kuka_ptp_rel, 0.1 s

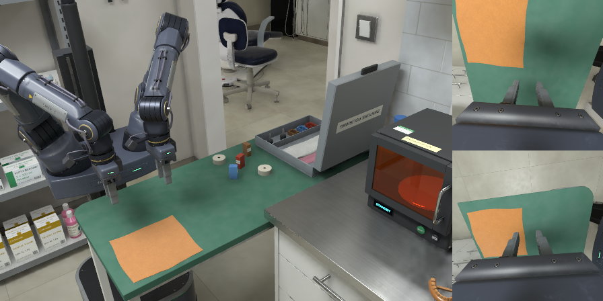R joints -9 32 13 98 -30 61 -53, 458 -108 137, 0 1 -100, -100 0 0, 35. L joints -18 36 8 95 -26 61 -49, 456 59 137, 0 0 -100, -100 -1 0, 35. Torso joints 533. Base. Camera 1485 -316 804, -76 44 -48, 53 85 -6

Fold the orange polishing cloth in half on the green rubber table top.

SET_base({forward -0.4, left -8.8, turn_left -0.04})
